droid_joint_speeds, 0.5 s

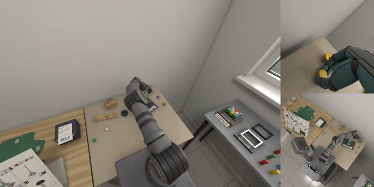R joints -7 76 -34 56 -7 46 90, 608 -199 14, 3 -3 -100, 9 -100 3, 17, tips 13 24 104, 18 53 105, 4 53 106. Torso joints 578. Base. Camera 13 127 749, 62 -27 -74, -40 -92 0

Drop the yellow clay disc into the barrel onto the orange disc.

[-0.03, -0.16, -0.01, 0.12, -0.02, 0.00, -0.08, 0.99, 0.001, 0.002, 0.001, 0.000, 0.000, 0.000, 0.000, -0.003, -0.001, 0.000, 0.000, 0.000, 0.000]
